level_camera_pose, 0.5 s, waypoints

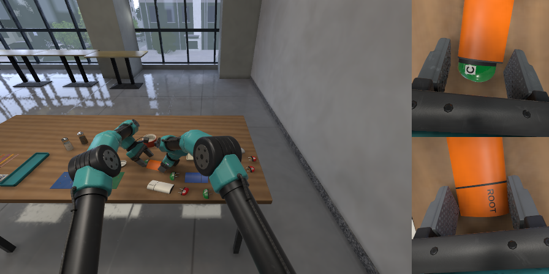R -229 695 684, -55 82 15, 24 -2 97, 59. L -329 680 712, 60 79 -9, -25 8 -96, 64. Camera 716, 0 59 81, 100 0 0
R443674421445582515524498597059 L418670428560579491475508404064

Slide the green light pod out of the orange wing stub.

R443674421445582515524498597049 L418674428560579491475508404064
